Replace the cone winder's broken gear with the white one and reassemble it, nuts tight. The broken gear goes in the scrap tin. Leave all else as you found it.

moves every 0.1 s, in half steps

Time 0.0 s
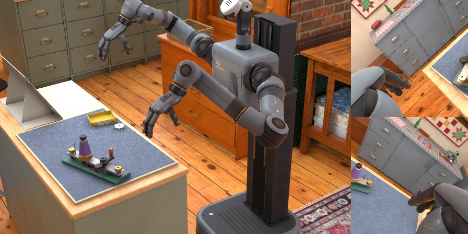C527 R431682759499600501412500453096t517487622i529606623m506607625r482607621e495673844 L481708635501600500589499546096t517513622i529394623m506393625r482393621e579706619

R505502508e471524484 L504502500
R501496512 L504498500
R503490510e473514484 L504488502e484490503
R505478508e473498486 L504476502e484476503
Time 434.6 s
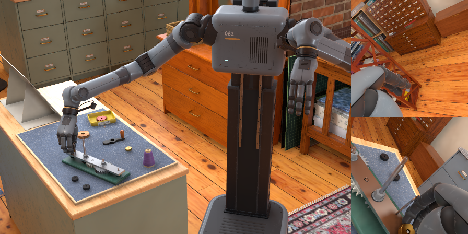C527 R384756689499600499474499404017t516531623i525565624m506564624r487541562e465695763 L587667592501600501529499596096t517513622i529394623m506393625r482393621e668664651

Rt504528488r500500497
hold
Ri499485495r500501497
hold
hold
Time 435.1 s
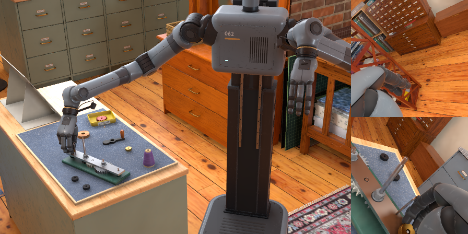C527 R384756689499600499474499404017t516531623i525565624m506564624r487541558e465695763 L587667592501600501529499596096t517513622i529394623m506393625r482393621e668664651

Rr500501498
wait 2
R502498504500508500500
R502498502500522500500
R502500502500532500500t505530486i499483494m500484493r500501500
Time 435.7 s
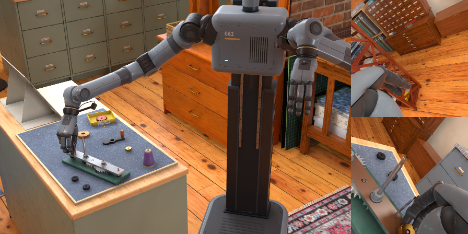C527 R384756689500600499467499406017t515531623i525565624m506564624r486542556e466696764 L587667592501600501529499596096t517513622i529394623m506393625r482393621e668664651

R502500502498536502500t506535484i499481493m500482492
R502500504498536502500t508538480i498479492m500480490
R502498502500536500500t509540479m500479490
R500498502500536500500m500478489
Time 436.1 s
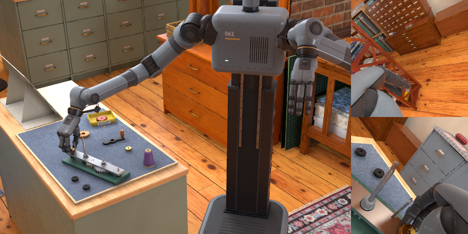C527 R384756689499600499443499418017t513531622i525564624m506565624r486543556e470700766 L587667592501600501529499596096t517513622i529394623m506393625r482393621e668664651

R500498504500536500500t511540479
R500498504500532502500
R502498504500494500500
hold
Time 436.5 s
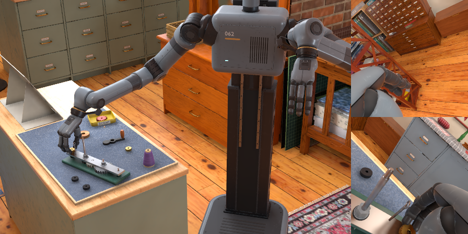C527 R384756689499600499429498429016t512531622i525564624m506565624r486543556e473702766 L587667592501600501529499596096t517513622i529394623m506393625r482393621e668664651

hold
R502498504t512540478
hold
R502498504500502500500 L504502504
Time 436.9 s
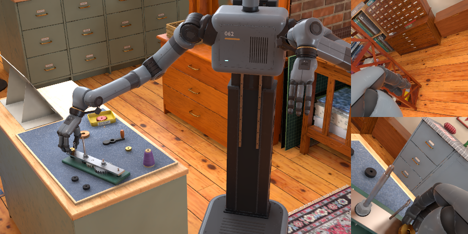C527 R384756689499600498435498424017t514531622i525564624m506565624r486543556e472701766 L587667592501600501529499596096t517513622i529394623m506393625r482393621e668664651

R502498504500510502500
R500498504500520502500
R500498504500526500500
R500498504500528500500
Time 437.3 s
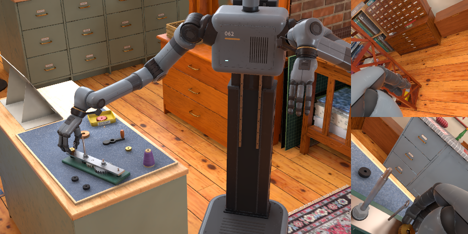C527 R384756689499600498428498430017t514532622i525565624m506565624r486543556e474703765 L587667592501600501529499596096t517513622i529394623m506393625r482393621e668664651

R500498504500528500500
R500498504500526500500
R500498502500522500500t513540478i498478491
R504498498500518500500i498476490m500483491
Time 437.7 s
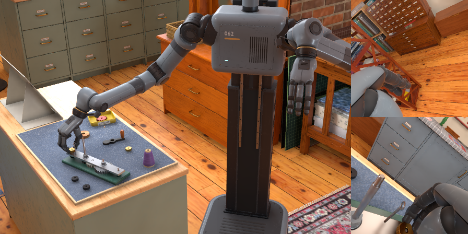C527 R384756690499600498415499447015t515532622i525566625m506561623r486543556e477707762 L587667592501600501529499596096t517513622i529394623m506393625r482393621e667664651

hold
R504498498500504502500 L506502502
hold
R504498498
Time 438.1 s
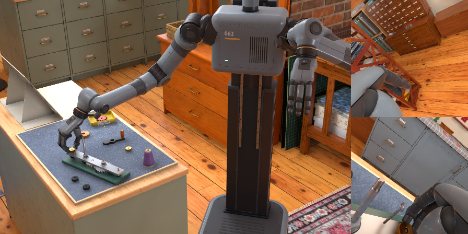C527 R384756690498600499413498451015t515532622i525566624m506561623r486543556e478708762 L587667592501600501529499596096t517513622i529394623m506393625r482393621e668664651

Rt509531487i498481494m500488494
Rt503511497i499493498m500496498
Rt500499500i500501500m500501500
Rt500499500m500501500
Rt501499500i500502500m500502500
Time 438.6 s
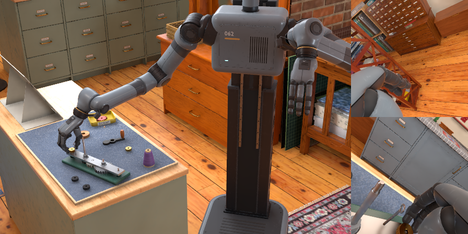C527 R384756690498600499413498451020t514528623i525567625m506563624r486543556e478708761 L587667592501600501529499596096t517513622i529394623m506393625r482393621e668664651

R506500500t501499500i500503500m500502500
R504500502t502495499i501506500m500506500r500499502 L502500504
Rt503492500i501507500m500509500r500499505
Ri500504500m500509500r500499505
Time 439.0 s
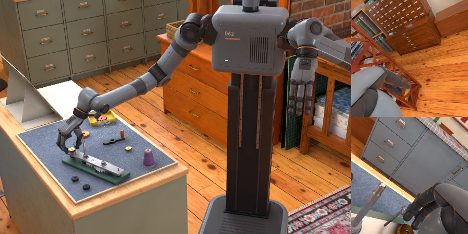C527 R384755689498600499413498451033t516523623i526574625m506571624r487542559e478708761 L587667592501600501529499596096t517513622i529394623m506393625r482393621e668664651

Rt501496501i500501500m500505501r500499505
Ri500498500m500501501r500499505
Rr500499504
Rt500501500i500499500m500499500r500499504
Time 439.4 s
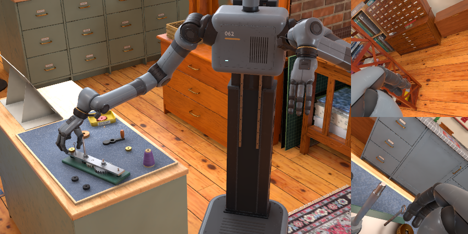C527 R384755689498600499413498451036t517520624i526573625m506573625r487541565e478708761 L587667592501600501529499596096t517513622i529394623m506393625r482393621e668664651

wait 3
R504502502
hold
R502502502
hold
hold
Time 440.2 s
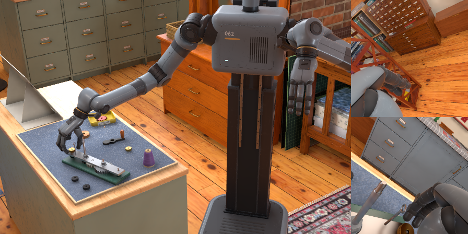C527 R384756689498600499413498451036t517521623i526573625m506573625r487540567e478708761 L587667592501600501529499596096t517513622i529394623m506393625r482393621e668664651

hold
R502484502
R502464502
R502444504
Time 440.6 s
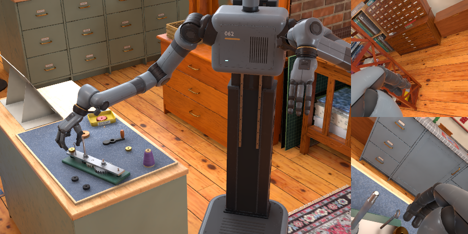C527 R384750689498600499413498451036t517521623i526573625m506573625r487540567e478707762 L587667592501600501529499596096t517513622i529394623m506393625r482393621e668664651

R504432504t500499500i500501500m500501500
R512424505500492498500
R525430508500480498500
R543458515500460500500
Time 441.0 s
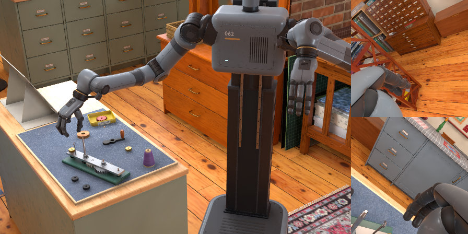C527 R387736690499600499417498445037t517520623i526573625m506574625r487540567e476704766 L587667592501600501529499596096t517513622i529394623m506393625r482393621e668664651

R562490519500442500500
R572514522500434498500
R574524524500434498500
R572534522500434498500
